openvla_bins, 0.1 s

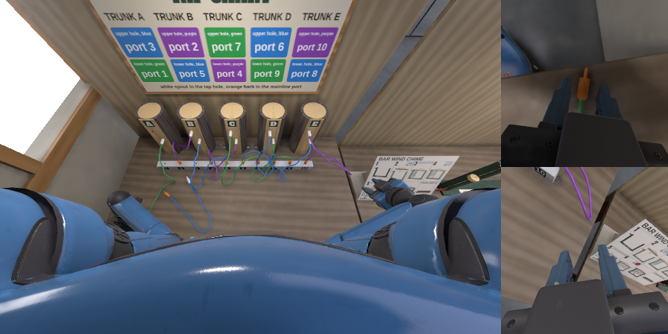R 462 74 643, 9 -15 99, 71 -69 -16, 37. L -557 311 794, -16 81 56, -95 -29 15, 36. Base. Head 0 62. Camera 1738, 0 -47 -88

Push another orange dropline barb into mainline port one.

128 128 128 128 128 128 99 128 130 132 128 128 128 97 128 128 128 128 128
